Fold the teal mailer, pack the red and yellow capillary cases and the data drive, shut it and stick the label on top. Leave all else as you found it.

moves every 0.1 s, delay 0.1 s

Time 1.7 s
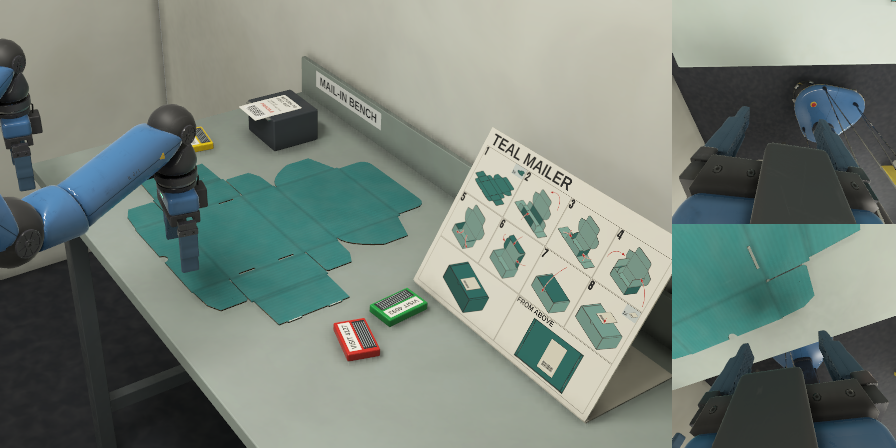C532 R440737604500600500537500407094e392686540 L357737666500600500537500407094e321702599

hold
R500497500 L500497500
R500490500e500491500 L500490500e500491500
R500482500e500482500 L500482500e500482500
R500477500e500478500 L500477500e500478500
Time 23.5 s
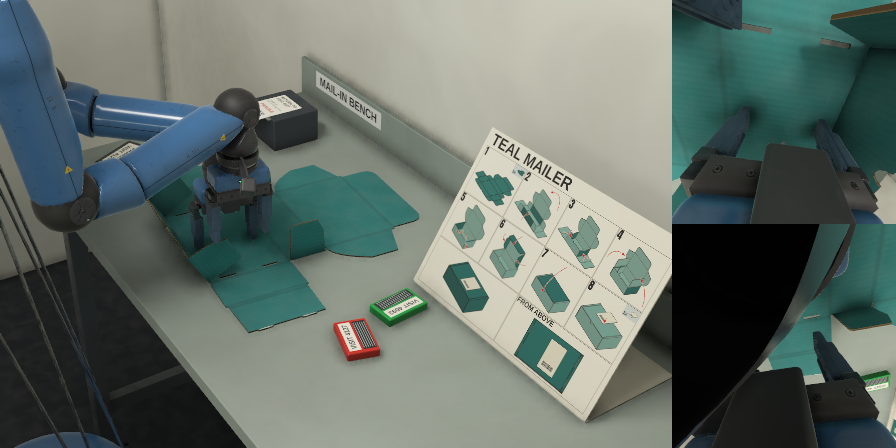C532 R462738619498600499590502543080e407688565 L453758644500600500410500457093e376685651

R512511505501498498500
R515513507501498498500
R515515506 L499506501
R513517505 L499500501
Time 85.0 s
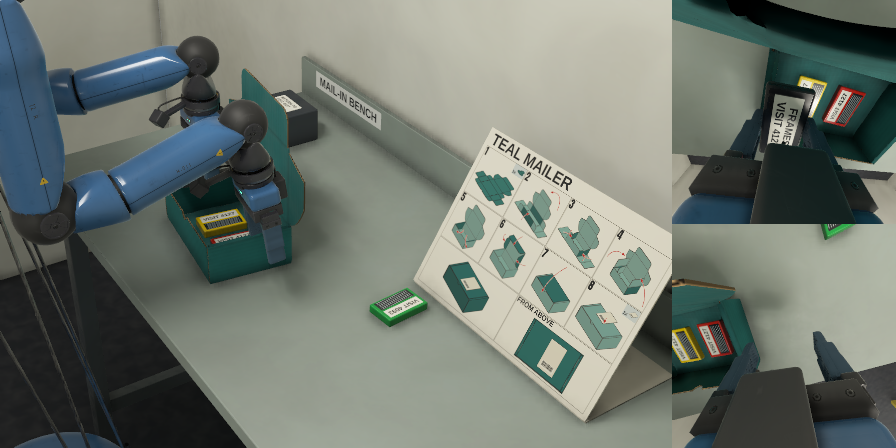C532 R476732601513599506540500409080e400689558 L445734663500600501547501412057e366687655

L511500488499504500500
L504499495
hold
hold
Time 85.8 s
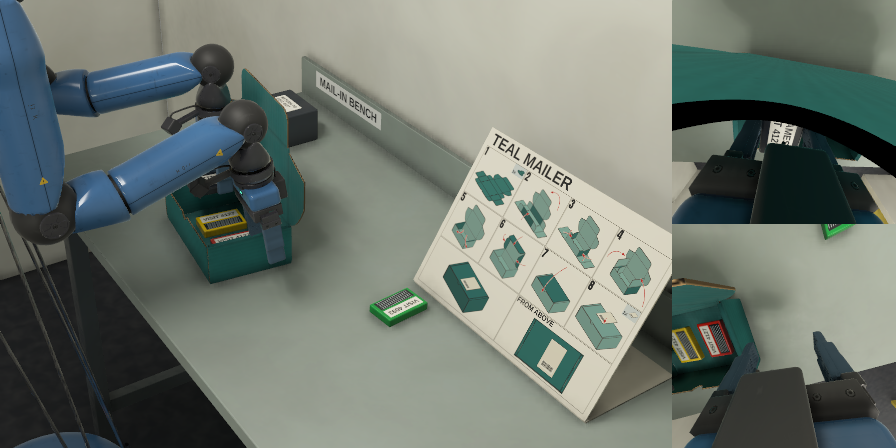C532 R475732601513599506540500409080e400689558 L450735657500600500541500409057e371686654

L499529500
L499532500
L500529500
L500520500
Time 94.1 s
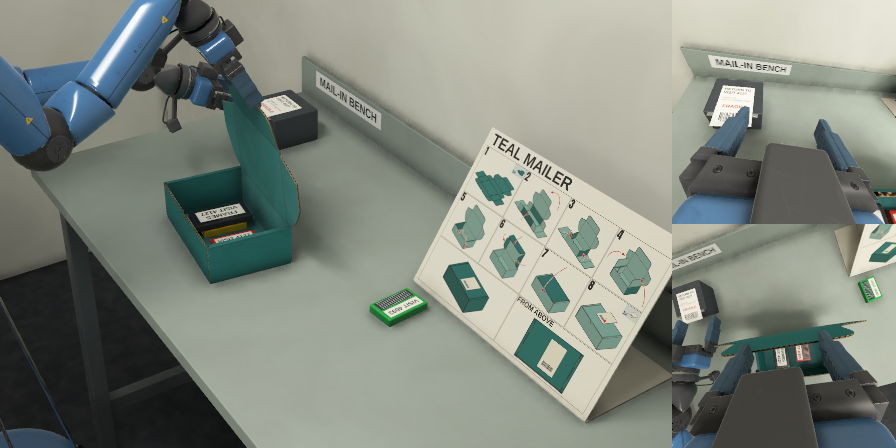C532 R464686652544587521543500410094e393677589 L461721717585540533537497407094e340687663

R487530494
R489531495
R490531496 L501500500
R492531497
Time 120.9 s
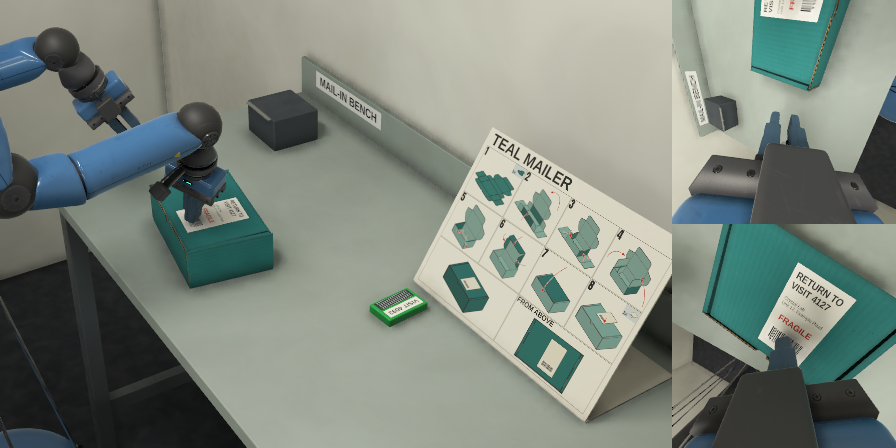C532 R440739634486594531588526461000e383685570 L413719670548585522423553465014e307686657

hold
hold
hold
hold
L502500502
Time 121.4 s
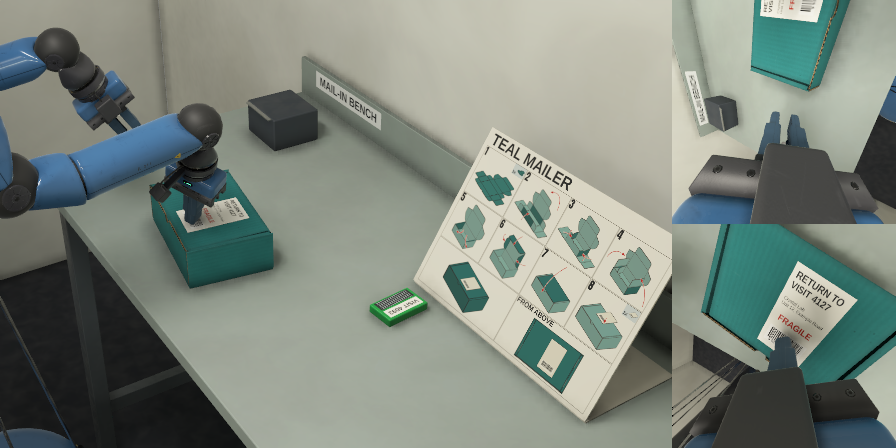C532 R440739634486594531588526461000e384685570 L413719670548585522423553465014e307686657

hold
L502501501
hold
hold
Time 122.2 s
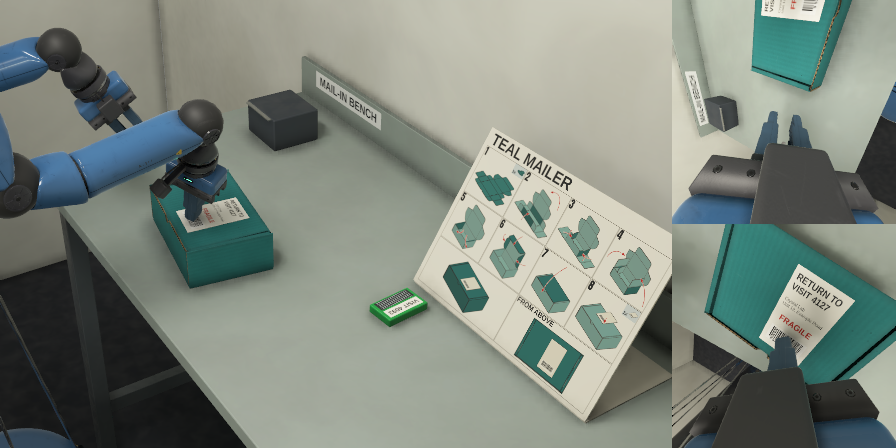C532 R441735634486594531588526461000e383685570 L414719670548585522423553465034e307686657

R508468479502501497540 L499499500
R511471471502502497540
R512475469502502497537
R512479471502501496500
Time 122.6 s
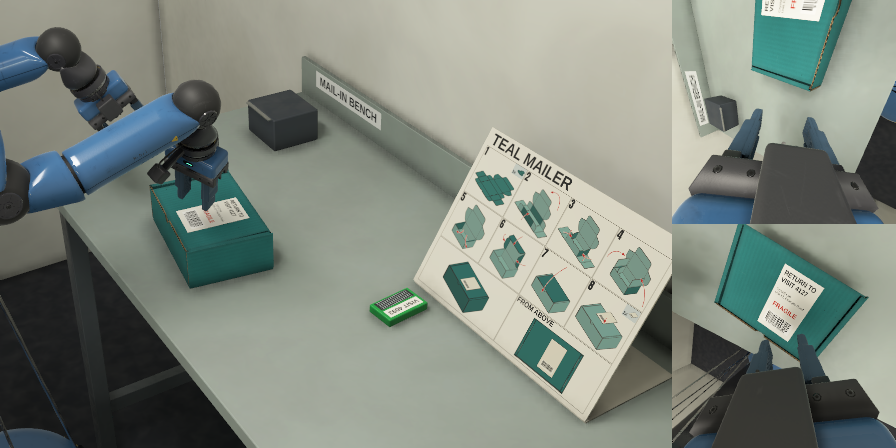C532 R445722623492593534588523459052e382686566 L413719670548585522423553465060e307686657

R509485478502501497500
R505491487
R502496494
R501499499500500499500
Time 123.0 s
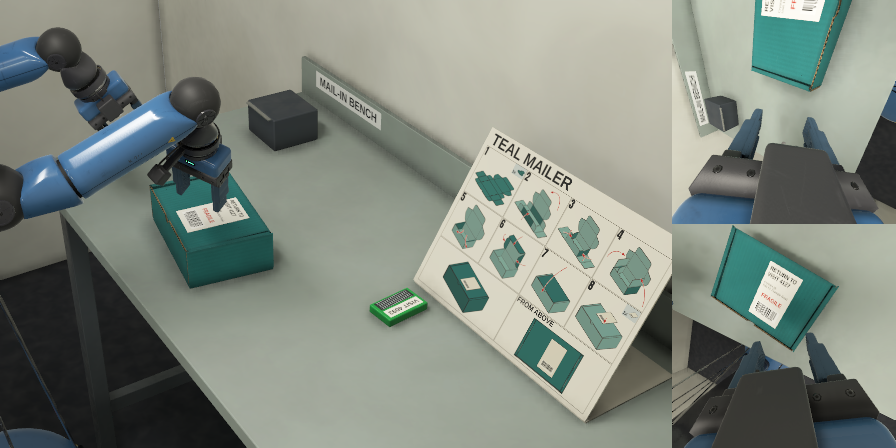C532 R448717616494593536589521459060e381686564 L413719670548585522423553465060e307686657

hold
hold
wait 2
L500500499
R501500500 L499500499
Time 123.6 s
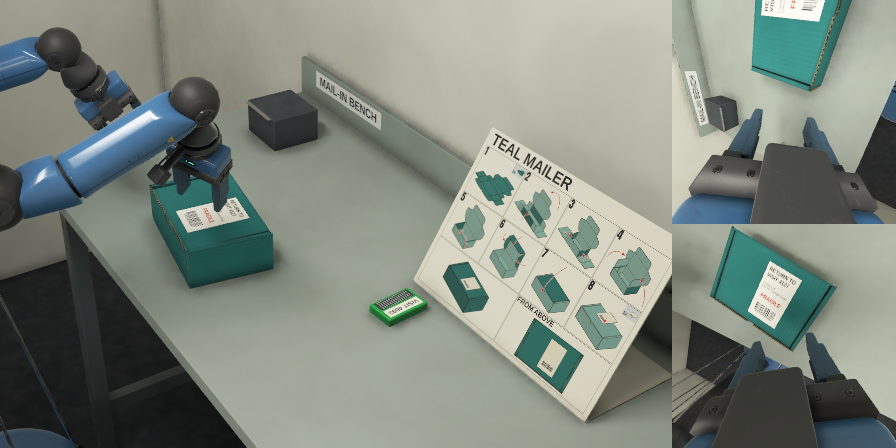C532 R448717616495593536589521459060e381686563 L413719670548585522423553465060e307686657

hold
hold
hold
hold
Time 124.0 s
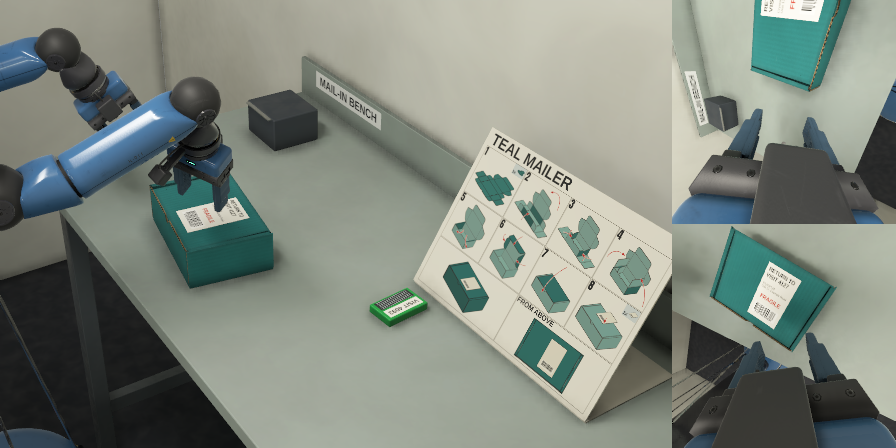C532 R448718616495593536589521459060e381686563 L413719670548585522423553465060e307686657

hold
hold
hold
hold
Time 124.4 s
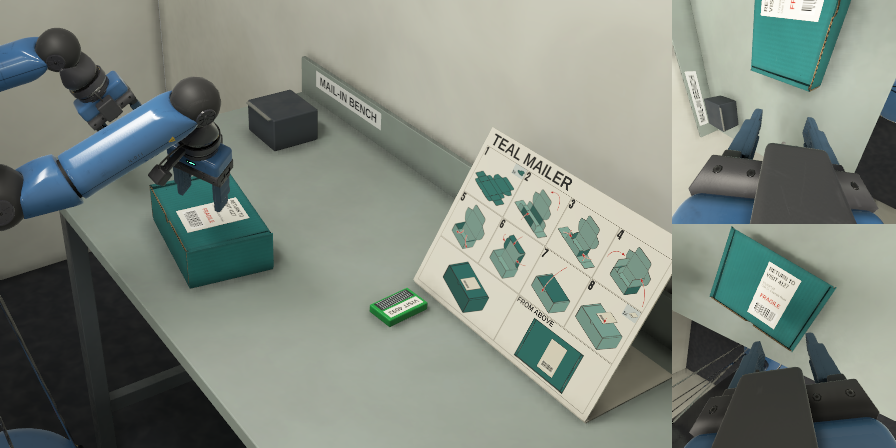C532 R448718616495593536589521459060e381686563 L413719670548585522423553465060e307686657

done
